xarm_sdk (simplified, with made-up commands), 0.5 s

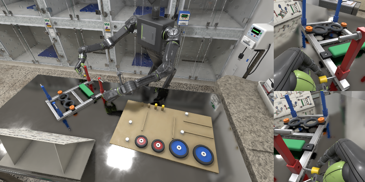R 671 -160 36, 1 73 -69, 100 -1 0, 3, tips 15 34 124, 16 58 125, 6 45 63, -10 43 56, -22 42 50. L 678 147 34, -10 -67 -73, -99 16 -2, 4, tips 16 -33 125, 16 -59 126, 6 -45 63, -10 -43 56, -22 -42 51. Base. Camera 1010 780 725, -51 -51 -69, -71 70 1
right.set_servo_cartesian([671.1, -160.3, 36.2, -179.9, -46.8, 89.3])
right.set_gripper_position(27)
right.move_thumb(15.2, 33.7, 124.1)
right.move_index(15.8, 58.2, 125.2)
right.move_middle(6.3, 45.3, 63.0)
right.move_ring(-10.4, 42.7, 55.7)
right.move_little(-22.0, 42.1, 50.5)
left.set_servo_cartesian([678.4, 147.2, 34.1, -178.4, -43.0, -100.4])
left.set_gripper_position(34)
left.move_thumb(15.9, -32.9, 124.7)
left.move_index(16.3, -58.6, 125.7)
left.move_middle(6.5, -44.8, 62.5)
left.move_ring(-10.1, -42.8, 56.0)
left.move_little(-22.0, -42.1, 51.1)
base.move(0.0, 0.0, 0.0)

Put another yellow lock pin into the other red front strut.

right.set_servo_cartesian([671.3, -147.9, 37.5, -180.3, -46.1, 89.1])
right.set_gripper_position(0)
right.move_thumb(18.6, 54.2, 116.6)
right.move_index(19.0, 40.5, 118.0)
right.move_middle(6.2, 44.8, 63.2)
right.move_ring(-10.6, 43.0, 55.6)
right.move_little(-21.6, 42.1, 50.3)
left.set_servo_cartesian([674.8, 138.1, 33.6, -178.0, -43.5, -93.3])
left.set_gripper_position(0)
left.move_thumb(16.7, -42.4, 122.3)
left.move_index(17.1, -47.8, 121.8)
left.move_middle(6.4, -44.9, 62.5)
left.move_ring(-10.2, -42.8, 56.1)
left.move_little(-21.4, -41.7, 51.0)
base.move(0.0, -0.1, 0.0)
